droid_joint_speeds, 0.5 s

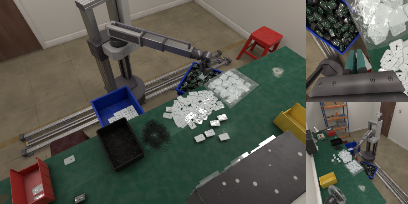R joints -17 155 191 9 -82 -50, 781 248 836, 9 19 -98, 91 -41 0, 5. Torso joints 545. Base. Camera 1213 -756 1917, -41 40 -82, 72 69 -3

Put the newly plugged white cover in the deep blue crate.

[0.00, 0.000, 0.000, 0.00, 0.00, 0.00, 1.00, 0.000, -0.026, -0.080, 0.031]
